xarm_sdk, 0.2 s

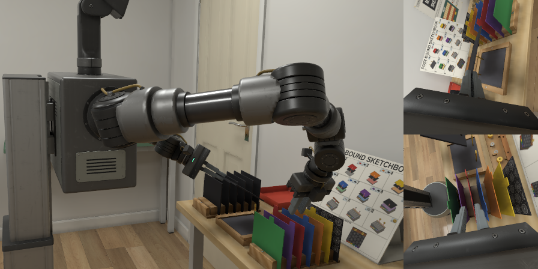R 553 -274 160, -1 50 -87, 100 -2 -2, 20. L 484 43 173, 73 -52 -45, -51 1 -86, 3. Base. Camera -143 -1144 544, 41 89 -17, 91 -41 3
right.set_servo_cartesian([552.7, -273.6, 160.3, -178.8, -29.8, 88.3])
right.set_gripper_position(154)
left.set_servo_cartesian([483.8, 43.2, 172.9, -117.4, -14.9, -117.9])
left.set_gripper_position(23)
base.move(0.0, 0.0, 0.0)

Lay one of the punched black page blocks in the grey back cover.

right.set_servo_cartesian([552.2, -273.5, 160.6, -178.8, -29.8, 88.3])
left.set_servo_cartesian([491.3, 41.9, 165.1, -114.1, -13.5, -118.7])
left.set_gripper_position(0)
